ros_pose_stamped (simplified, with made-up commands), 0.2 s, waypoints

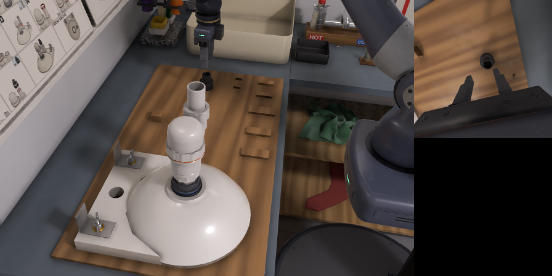R 580 -284 878, 0 0 -100, -9 -100 0, 44. Base. Camera 369 777 1494, 14 -75 -65, -98 -21 2
pose: {position: {x: 0.5805, y: -0.2843, z: 0.8776}, orientation: {x: 0.999, y: -0.044, z: 0.000, w: 0.001}}
gripper: {position: 0.0444}
base: {forward: 0.0000, left: 0.0000, turn_left: 0.000}

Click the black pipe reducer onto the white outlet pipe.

pose: {position: {x: 0.5827, y: -0.2982, z: 0.8544}, orientation: {x: 0.999, y: -0.044, z: 0.001, w: 0.003}}
base: {forward: -0.0001, left: 0.0000, turn_left: 0.000}
